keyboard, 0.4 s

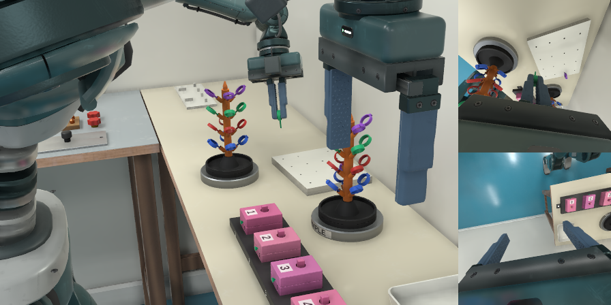R 108 191 452, 0 100 0, -27 0 96, 110. L 87 391 1189, 4 91 -42, 97 -12 -19, 7. Base. Camera 515, -2 37 93, 100 5 0

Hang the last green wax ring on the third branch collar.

L> a30 r22 w11 k5 e14 l6 x7
